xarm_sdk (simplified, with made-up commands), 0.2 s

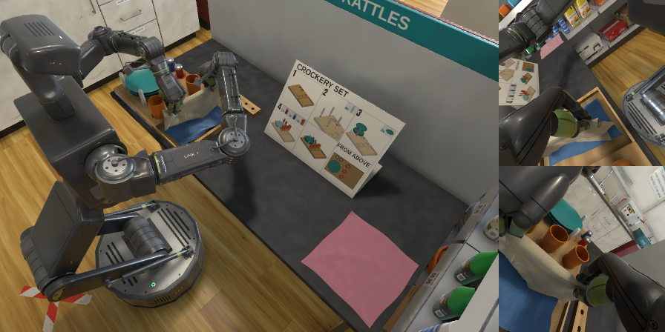R 517 64 922, 15 8 -99, -3 100 8, 0, tips 14 35 125, 25 50 126, 6 49 126, -10 43 56, -22 41 51. L 333 54 921, -7 8 -99, -4 100 8, 0, tips 14 -38 126, 25 -48 125, 7 -51 126, -10 -43 56, -22 -42 51. Base. Camera 18 -760 1753, 37 44 -82, 76 -65 0
right.set_servo_cartesian([517.2, 63.8, 922.1, 175.5, 8.5, -179.0])
right.set_gripper_position(0)
right.move_thumb(14.4, 35.5, 125.2)
right.move_index(24.5, 50.3, 125.5)
right.move_middle(6.4, 49.0, 126.3)
right.move_ring(-10.0, 42.9, 55.9)
right.move_little(-21.8, 41.5, 50.6)
left.set_servo_cartesian([332.6, 53.8, 921.0, 175.1, -3.9, -177.2])
left.set_gripper_position(0)
left.move_thumb(13.9, -38.2, 125.6)
left.move_index(24.6, -48.5, 125.2)
left.move_middle(6.7, -51.3, 126.0)
left.move_ring(-9.7, -42.7, 55.8)
left.move_little(-21.8, -41.8, 51.0)
base.move(0.0, 0.0, 0.0)

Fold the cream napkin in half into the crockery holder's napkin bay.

right.set_servo_cartesian([516.5, 75.8, 932.9, 177.3, 8.5, -178.0])
right.move_thumb(15.9, 49.9, 120.6)
right.move_index(22.0, 42.8, 122.6)
right.move_middle(6.0, 42.1, 122.8)
right.move_ring(-10.2, 43.2, 55.7)
right.move_little(-21.4, 41.5, 50.5)
left.set_servo_cartesian([331.7, 63.5, 930.9, 176.8, -4.2, -176.5])
left.set_gripper_position(1)
left.move_thumb(16.3, -53.6, 120.8)
left.move_index(22.0, -41.6, 122.6)
left.move_middle(5.9, -44.9, 122.8)
left.move_ring(-9.8, -43.0, 55.6)
left.move_little(-21.5, -41.7, 51.0)
base.move(0.0, -0.2, 0.0)
